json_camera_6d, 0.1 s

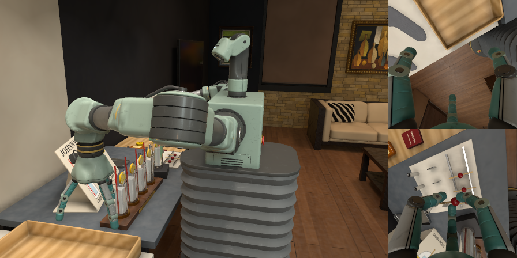R -131 40 1801, -14 87 47, 47 47 -74, 22, tips 0 -22 146, 14 9 149, -17 9 148. L -243 203 759, -1 97 26, 22 -25 94, 142, tips 0 82 147, 71 -41 147, -71 -41 147. Base. Camera 670, 1 -97 -26
{"right": {"position": [-0.131, 0.040, 1.801], "rotation": [0.869, -0.117, 0.481, 0.474, 0.473, -0.742], "gripper": 0.022, "thumb": [0.000, -0.022, 0.146], "index": [0.014, 0.009, 0.149], "middle": [-0.017, 0.009, 0.148]}, "left": {"position": [-0.243, 0.203, 0.759], "rotation": [-0.974, -0.068, 0.214, 0.224, -0.253, 0.941], "gripper": 0.142, "thumb": [0.000, 0.082, 0.147], "index": [0.071, -0.041, 0.147], "middle": [-0.071, -0.041, 0.147]}, "base": [0.000, 0.000, 0.000]}

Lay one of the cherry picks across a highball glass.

{"right": {"position": [-0.144, -0.002, 1.735], "rotation": [0.869, -0.118, 0.480, 0.475, 0.469, -0.745], "gripper": 0.019, "thumb": [0.000, -0.021, 0.146], "index": [0.011, 0.009, 0.148], "middle": [-0.014, 0.008, 0.147]}, "left": {"position": [-0.242, 0.202, 0.759], "rotation": [-0.974, -0.069, 0.214, 0.224, -0.254, 0.941], "gripper": 0.142, "thumb": [0.000, 0.082, 0.147], "index": [0.071, -0.041, 0.147], "middle": [-0.071, -0.041, 0.147]}, "base": [0.000, 0.000, 0.000]}
